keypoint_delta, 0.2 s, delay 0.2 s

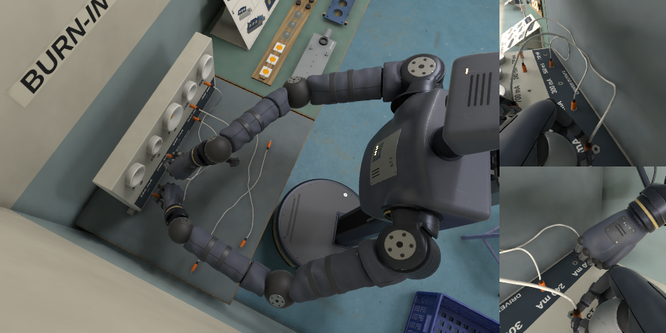R -188 934 350, -59 55 59, -44 40 -81, 0, tips 14 35 124, 16 56 126, 7 45 63, -10 43 56, -22 42 51. L -239 1025 249, -77 61 21, -38 -16 -91, 1, tips 15 -36 124, 16 -58 126, 7 -45 65, -10 -42 58, -21 -41 52. Base. Camera 1105, 6 94 33, 100 -6 0

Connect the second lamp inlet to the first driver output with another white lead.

R492500498493504491498501497t502507498i502492498m500500500r500500500l500500500 L495500499505502516503500507t501492498i501507498m500500500r500500500l500500500
